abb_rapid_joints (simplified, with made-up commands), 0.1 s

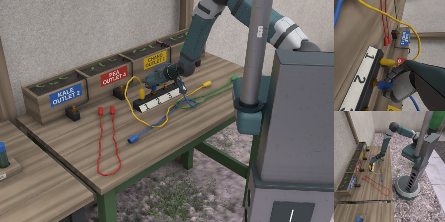R joints -56 56 107 -40 -61, 431 506 934, 73 13 -67, -17 99 1, 14, tips 13 32 124, 23 61 125, 3 61 125. Torso joints 767. Base. Camera -1126 364 1783, 85 4 -53, 6 -100 1
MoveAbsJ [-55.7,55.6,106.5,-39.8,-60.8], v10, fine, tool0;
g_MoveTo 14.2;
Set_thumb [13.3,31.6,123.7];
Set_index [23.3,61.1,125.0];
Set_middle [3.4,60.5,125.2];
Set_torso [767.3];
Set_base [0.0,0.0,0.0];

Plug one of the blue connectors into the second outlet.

MoveAbsJ [-55.6,55.5,106.6,-39.8,-60.9], v10, fine, tool0;
g_MoveTo 0.3;
Set_thumb [20.3,62.6,109.7];
Set_index [20.3,39.1,115.0];
Set_middle [4.4,48.5,119.2];
